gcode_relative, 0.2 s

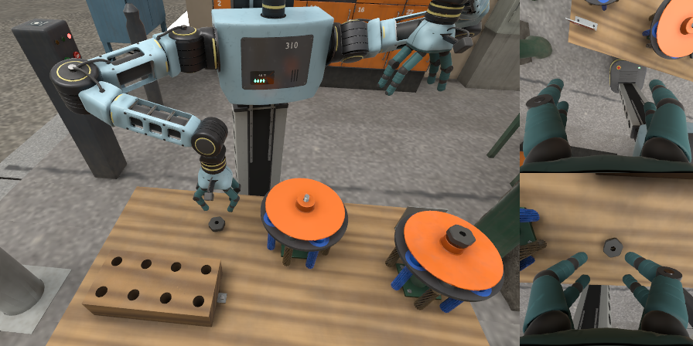R 354 -203 866, 0 0 -100, -23 -97 0, 49, tips 19 -33 131, 19 33 130, -19 32 131, -19 -33 131. L 329 272 1162, 0 0 -100, 0 -100 0, 112, tips 19 66 131, 19 -66 131, -19 -66 131, -19 66 131. Base. Camera 845 -198 1441, -70 15 -69, 19 98 2

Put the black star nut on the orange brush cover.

T1 G91 G1 X-3.0 Y-5.8 Z-27.8 A-0.2 B-0.2 C5.3 S49.3
